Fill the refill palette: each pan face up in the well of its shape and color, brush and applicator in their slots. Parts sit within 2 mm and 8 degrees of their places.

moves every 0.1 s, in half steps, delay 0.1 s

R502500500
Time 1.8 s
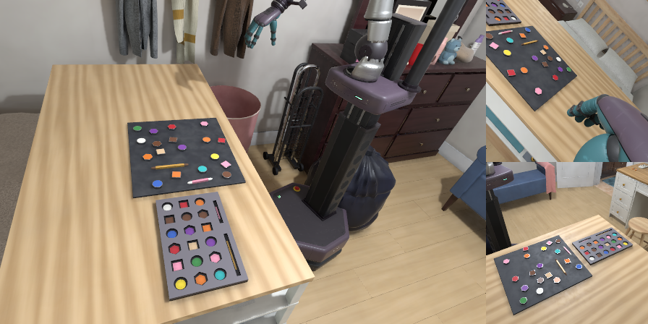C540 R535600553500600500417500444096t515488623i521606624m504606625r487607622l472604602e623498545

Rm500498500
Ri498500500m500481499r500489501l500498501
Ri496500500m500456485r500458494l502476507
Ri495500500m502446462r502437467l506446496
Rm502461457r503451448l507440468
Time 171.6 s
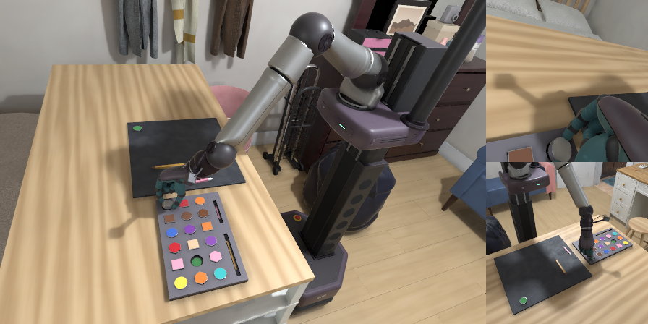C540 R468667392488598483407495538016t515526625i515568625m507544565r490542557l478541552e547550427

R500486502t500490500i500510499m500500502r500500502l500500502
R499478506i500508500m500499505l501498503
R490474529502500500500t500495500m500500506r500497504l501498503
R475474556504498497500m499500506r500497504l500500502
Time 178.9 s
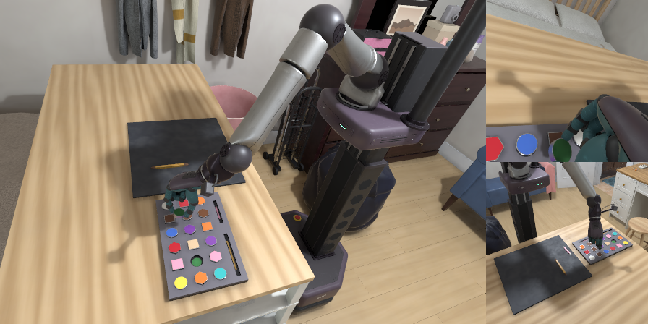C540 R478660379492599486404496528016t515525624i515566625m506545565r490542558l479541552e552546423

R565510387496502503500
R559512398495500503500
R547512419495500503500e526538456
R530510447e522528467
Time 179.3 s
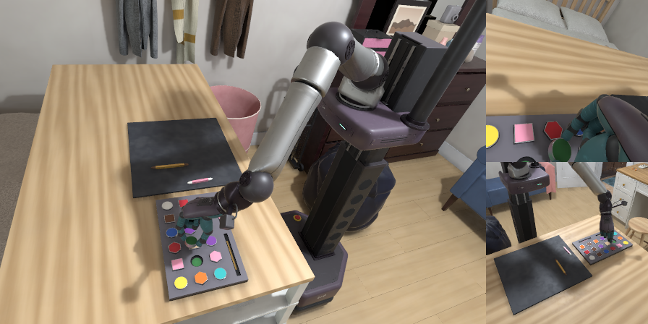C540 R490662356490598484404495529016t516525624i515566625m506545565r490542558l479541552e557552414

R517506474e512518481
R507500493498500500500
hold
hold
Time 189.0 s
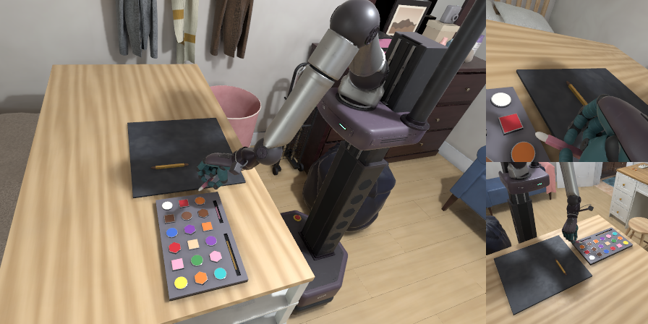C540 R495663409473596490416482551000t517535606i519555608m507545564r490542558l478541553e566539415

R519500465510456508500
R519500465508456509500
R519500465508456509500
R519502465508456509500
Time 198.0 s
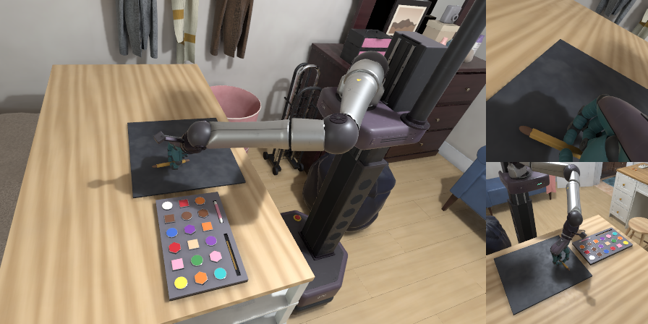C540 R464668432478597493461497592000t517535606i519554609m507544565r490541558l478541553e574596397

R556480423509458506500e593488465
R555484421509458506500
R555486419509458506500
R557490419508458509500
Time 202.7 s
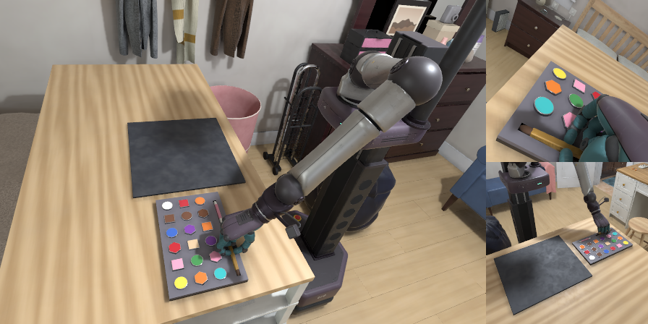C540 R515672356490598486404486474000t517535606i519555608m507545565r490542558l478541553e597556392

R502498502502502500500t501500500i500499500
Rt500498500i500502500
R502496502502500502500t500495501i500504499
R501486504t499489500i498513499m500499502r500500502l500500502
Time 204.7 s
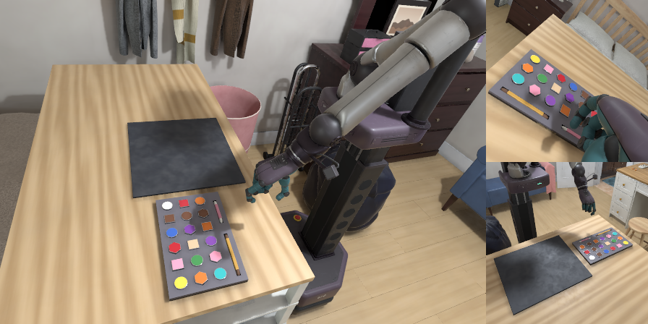C540 R534642379500600500403500474038t515511614i515583614m506544574r490540566l478540559e616525408

hold
hold
hold
hold
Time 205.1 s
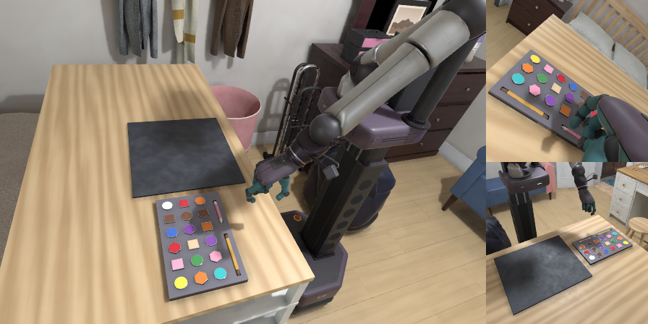C540 R534642379500600500403500474038t515511614i515583614m506544574r490540566l478540559e616525408

hold
hold
hold
hold
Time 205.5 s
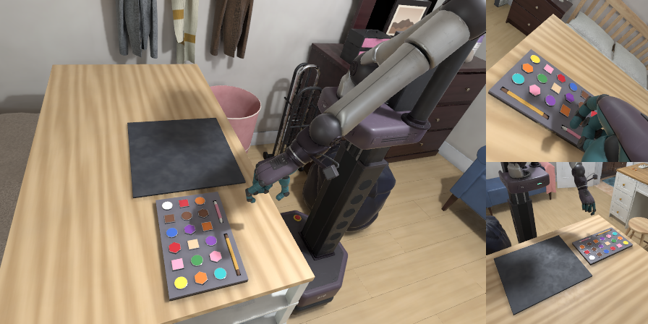C540 R534642379500600500403500474038t515511614i515583614m506544574r490540566l478540559e616525408

done
